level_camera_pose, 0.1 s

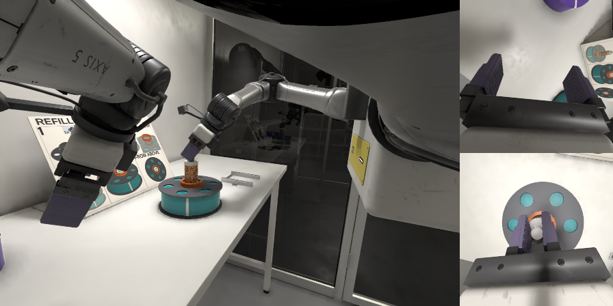R -121 139 656, -59 81 4, 6 -1 100, 19. L -211 114 282, -53 84 10, -37 -34 86, 94. Base. Camera 304, 1 19 98, 100 -4 0
R470535414441581504506499600019 L447528321447584510463466586094 B500500500

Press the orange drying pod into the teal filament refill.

R470535414441580504506499600000
